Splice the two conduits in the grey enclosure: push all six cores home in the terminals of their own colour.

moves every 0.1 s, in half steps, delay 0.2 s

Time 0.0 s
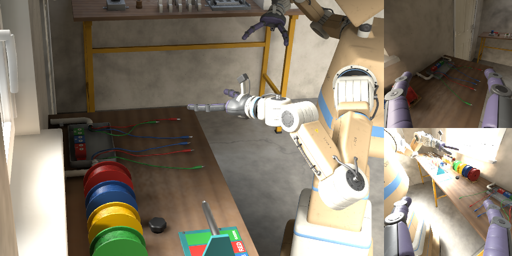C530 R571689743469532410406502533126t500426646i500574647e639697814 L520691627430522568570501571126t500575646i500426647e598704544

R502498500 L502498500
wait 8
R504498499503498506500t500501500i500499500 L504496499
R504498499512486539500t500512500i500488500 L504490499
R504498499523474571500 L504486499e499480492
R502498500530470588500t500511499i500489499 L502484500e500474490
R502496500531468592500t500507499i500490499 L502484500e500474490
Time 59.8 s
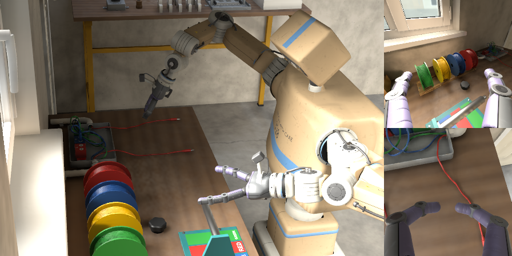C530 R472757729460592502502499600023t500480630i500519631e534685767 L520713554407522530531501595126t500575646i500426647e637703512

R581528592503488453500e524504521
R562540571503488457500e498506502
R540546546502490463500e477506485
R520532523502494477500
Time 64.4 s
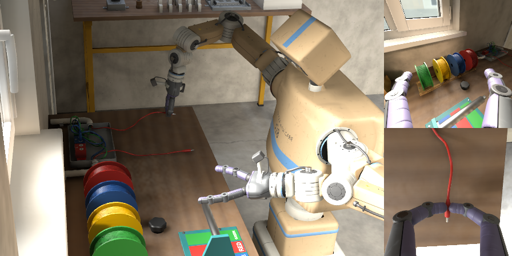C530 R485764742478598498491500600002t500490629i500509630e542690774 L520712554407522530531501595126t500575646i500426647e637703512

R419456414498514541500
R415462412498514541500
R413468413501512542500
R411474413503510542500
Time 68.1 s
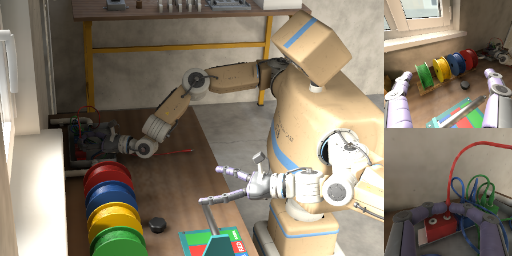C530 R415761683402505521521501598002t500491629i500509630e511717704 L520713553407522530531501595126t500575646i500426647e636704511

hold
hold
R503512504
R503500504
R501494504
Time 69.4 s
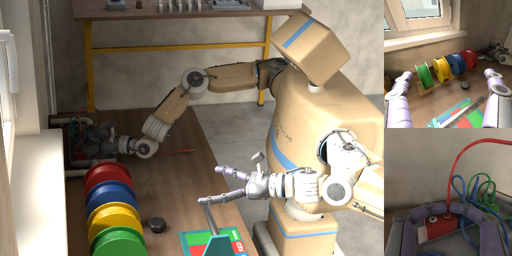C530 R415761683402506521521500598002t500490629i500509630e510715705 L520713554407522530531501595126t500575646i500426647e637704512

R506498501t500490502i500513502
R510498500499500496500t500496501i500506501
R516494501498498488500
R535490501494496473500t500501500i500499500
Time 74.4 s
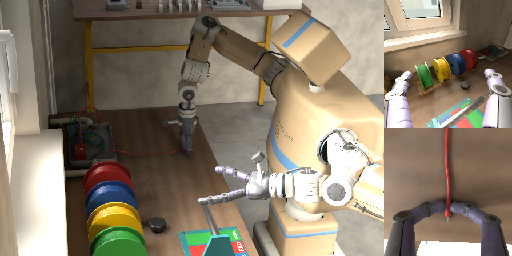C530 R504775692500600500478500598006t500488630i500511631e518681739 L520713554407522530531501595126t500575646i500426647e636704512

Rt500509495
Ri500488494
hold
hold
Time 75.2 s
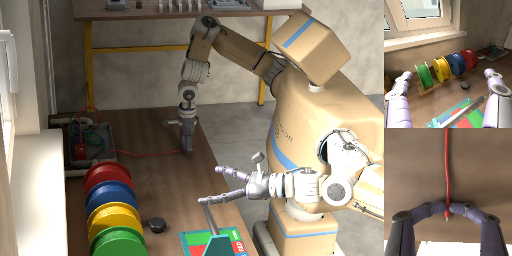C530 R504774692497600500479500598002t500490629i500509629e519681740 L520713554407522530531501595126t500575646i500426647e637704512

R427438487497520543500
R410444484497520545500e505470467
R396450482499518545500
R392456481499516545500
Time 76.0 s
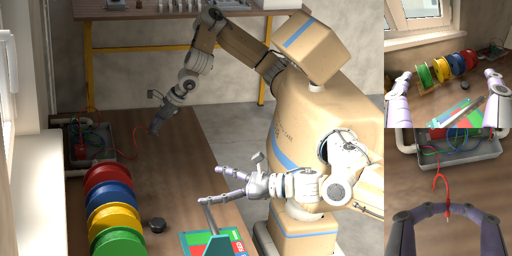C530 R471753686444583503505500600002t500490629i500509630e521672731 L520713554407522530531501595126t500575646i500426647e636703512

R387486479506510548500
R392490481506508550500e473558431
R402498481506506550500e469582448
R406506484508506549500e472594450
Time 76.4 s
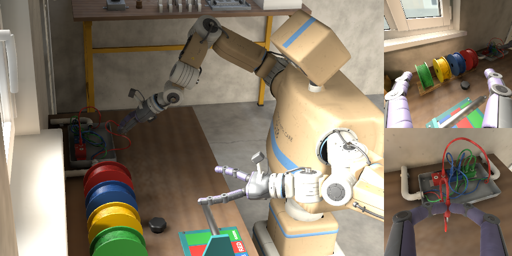C530 R445748682421561511513500599002t500490629i500509630e517677717 L520713554407522530531501595126t500575646i500426647e637703512

R417514489508506549500e478598453
R429516489508506549500e487600454
R448518492509504545500e495592456
R465518495508502537500e503580467
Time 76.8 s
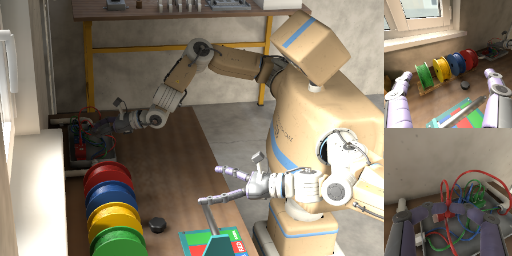C530 R425748678407531517518500598002t500490629i500509630e512694707 L520713554407522530531501595126t500575646i500426647e637703512

R482512499506500523500
hold
hold
hold
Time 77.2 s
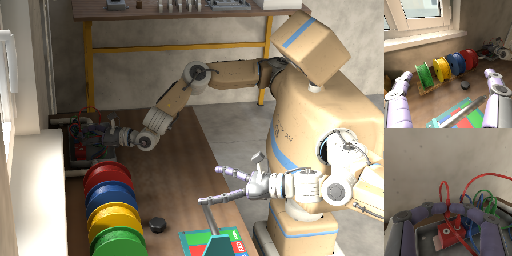C530 R416751677402506521521500598002t500490629i500509630e511709700 L520713554407522530531501595126t500575646i500426647e637703512

hold
hold
R503490504496500490500
R505480503495500481500
R506472501493498471500
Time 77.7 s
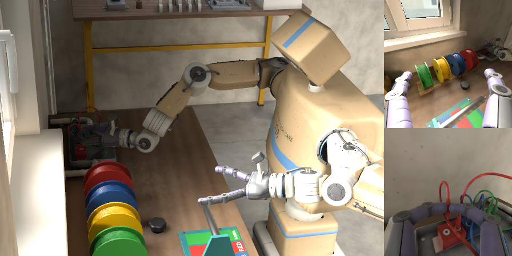C530 R416751677402505521521500598002t500490629i500509630e511709700 L520713554407522530531501595126t500575646i500426647e637703512

R510466498492496465500
R514462498492496461500
R516460497494496460500
R518458497494496460500
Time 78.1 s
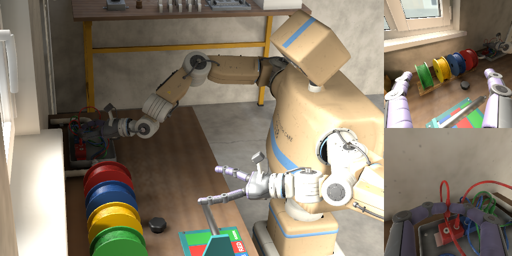C530 R417746676406527518519500598002t500490629i500509630e511697706 L520713554407522530531501595126t500575646i500426647e637703512

R516456499494496460500
R514460500494496464500
R510468500496496472500
R506480501495498483500
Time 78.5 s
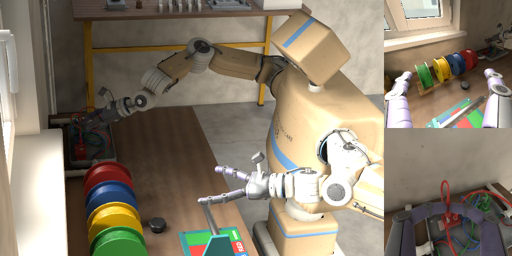C530 R420740675415550514516500599002t500490629i500509630e513690707 L520713554407522530531501595126t500575646i500426647e637703512

hold
hold
hold
hold
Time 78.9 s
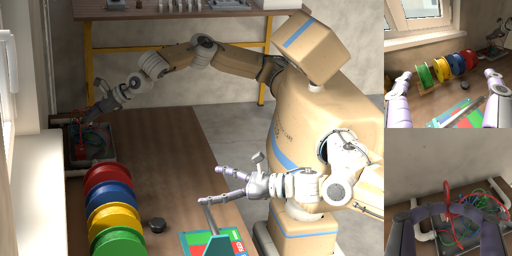C530 R421736675422562511514500599002t500490629i500509630e514686705 L520713554407522530531501595126t500575646i500426647e637703512

hold
R505498503
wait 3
R501504496502500510500
R500512486505502519500
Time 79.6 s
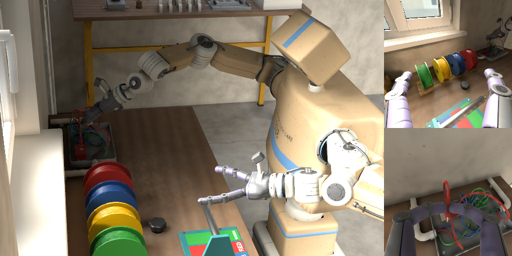C530 R422736675422562511514500599002t500490629i500509630e514686705 L520713554407522530531501595126t500575646i500426647e637703512

R497524482507504529500
R493532483506504538500
R491540493506504540500
R490542502506504540500
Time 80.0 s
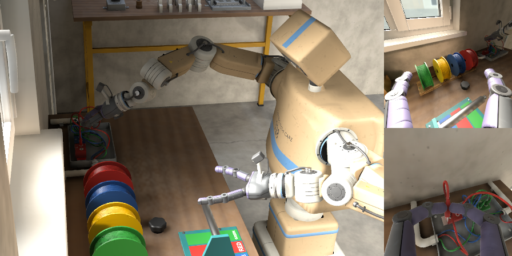C530 R421738672416552514516499599002t500490629i500509630e513689704 L520713554407522530531501595126t500575646i500426647e637703512

R490540514506504540500
R489536522506502540500
R491528530506502538500
R493518532507502529500
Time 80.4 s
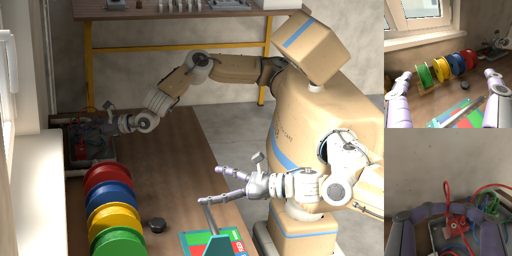C530 R418746672405526519519499598002t500490629i500509630e512700701 L520713554407522530531501595126t500575646i500426647e637703512

R498508523505502517500
hold
hold
hold
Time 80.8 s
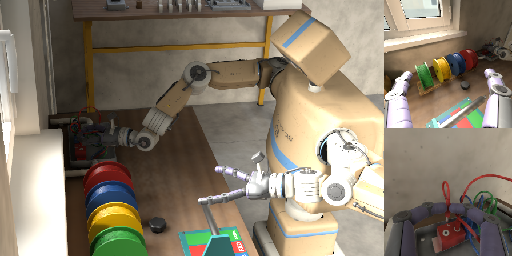C530 R416750677402505521521499598002t500490629i500509630e511708700 L520713554407522530531501595126t500575646i500426647e637703512

R504518499
R504538499
R504536499
R502524502
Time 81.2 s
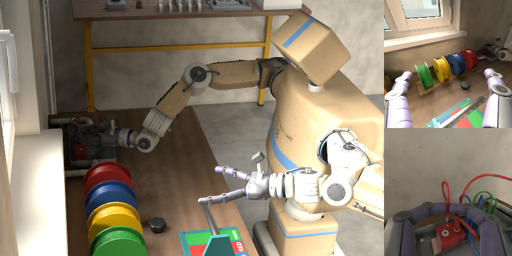C530 R416752677402505521521499598002t500490629i500509630e511710699 L520713554407522530531501595126t500575646i500426647e637703512

R502514502e500518502
R505508503e499514508
R505504503
hold
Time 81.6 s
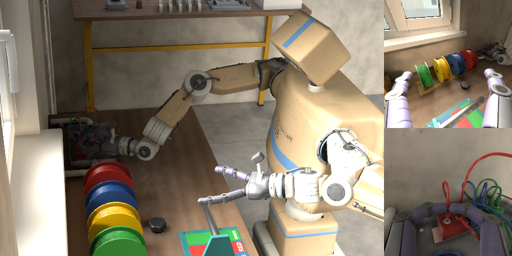C530 R416758676402504521521499598002t500490629i500509630e512715698 L520713554407522530531501595126t500575646i500426647e637703512

hold
R505508503t500519486i500471476
R505514503t500519485i500470475
R506522501t500520485
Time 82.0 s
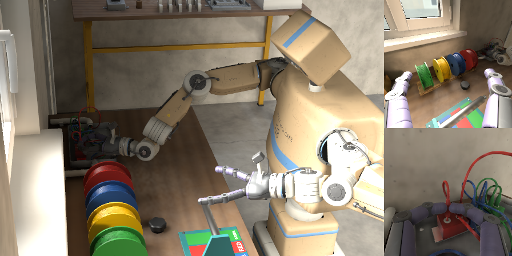C530 R416758677402504521521499598002t500490629i500509630e512715699 L520713554407522530531501595126t500575646i500426647e637703512

R506526501i500470474
R506528501
R506534501
R506534501
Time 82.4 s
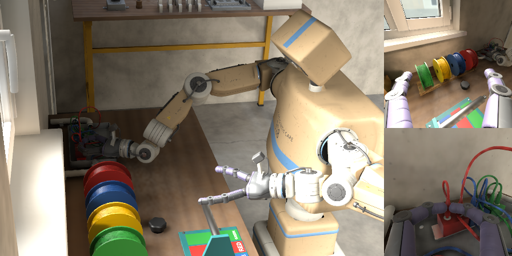C530 R416760677402503521521500598002t500491629i500509630e512717698 L520713554407522530531501595126t500575646i500426647e636703512

hold
hold
R504510501
R502498502
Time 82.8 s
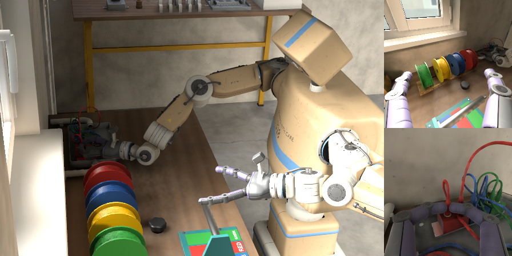C530 R417762677402503521521500598002t500491629i500509630e513719697 L520713553407522530531501595126t500575646i500426647e636703511

R502494502
R503490504
R503490504
hold
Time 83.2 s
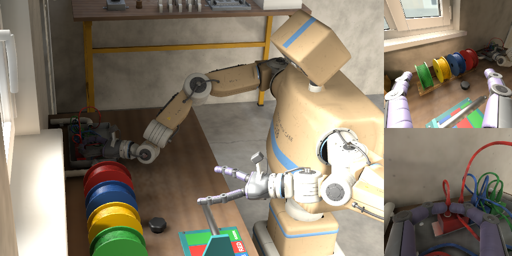C530 R417761676402505521521499598002t500491629i500509630e512717698 L519713554407522530531501595126t500575646i500426647e636703511

hold
Rt500518486i500472477
R503494504t500508494i500485489
Rt500495499i500503498
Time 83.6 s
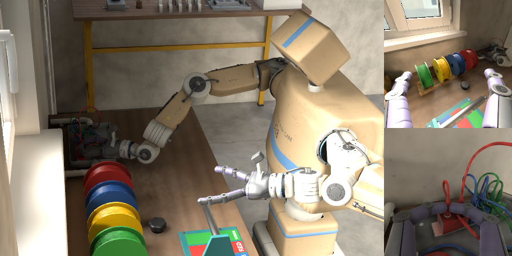C530 R417761677402505521521499598002t500491629i500509630e512717699 L520713554407522530531501595126t500575646i500426647e637703512

R502496502t500490501i500510500
R504498501t500489501i500512501
R508502501
R514498502497498494500t500498500i500504501
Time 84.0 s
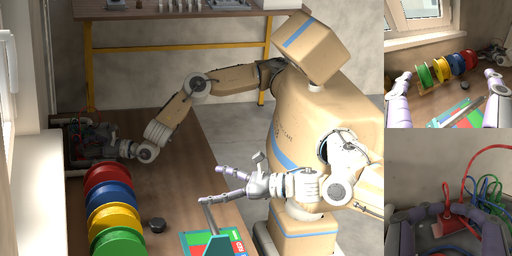C530 R417761676402504521521499598013t500484629i500514629e512717698 L520713554407522530531501595126t500575646i500426647e637703512

R529494502496496488500
R557484503494490475500
R584474505494486460500
R594460516493480455500i500499500
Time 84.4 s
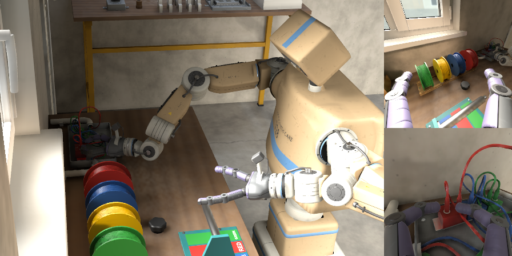C530 R421761676402510519519500598024t500480630i500520631e511714701 L520713554407522530531501595126t500575646i500426647e637703512

R590454528495478456500
R586448543497476456500
R581446552501474457500
R569446550503474465500
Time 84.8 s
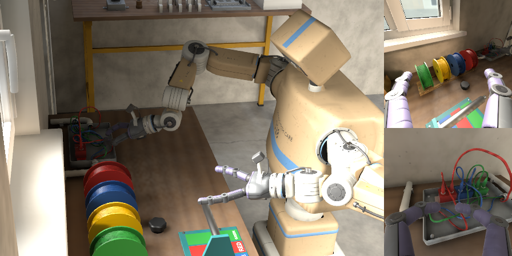C530 R441752681410543501502501600023t500480630i500519631e511695728 L520713554407522530531501595126t500575646i500426647e637703512

R555452540502474473500
R532470521501482484500
R513488508
hold
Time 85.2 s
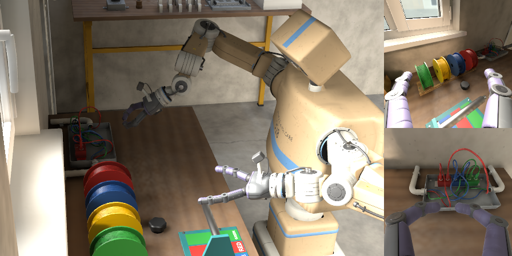C530 R452744688420558488486500599023t500480630i500519631e518688745 L520713554407522530531501595126t500575646i500426647e637703512

hold
hold
hold
hold
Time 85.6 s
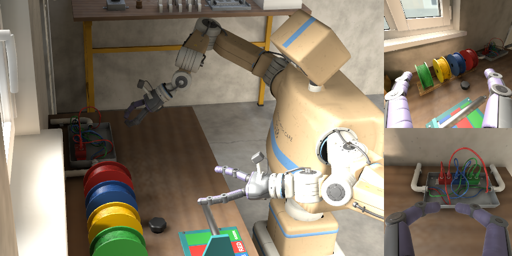C530 R453744688421560487484500599023t500480630i500519631e520687747 L520713554407522530531501595126t500575646i500426647e637703512

hold
hold
hold
hold
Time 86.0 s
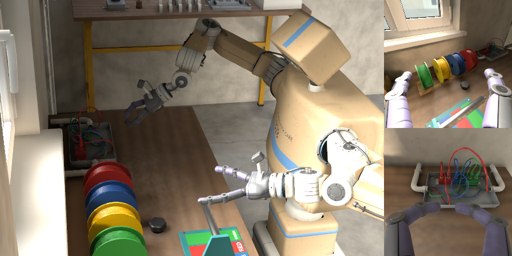C530 R453744688421560487484500599023t500480630i500519631e520687747 L520713554407522530531501595126t500575646i500426647e637703512

hold
hold
hold
hold
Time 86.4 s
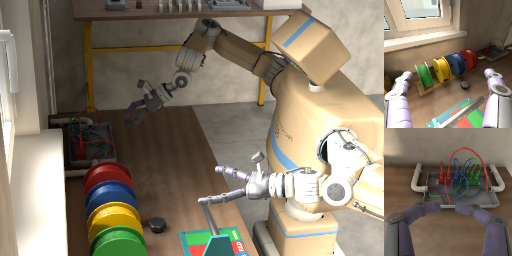C530 R453744688421560487484500599023t500480630i500519631e520687747 L520713554407522530531501595126t500575646i500426647e637703512

done
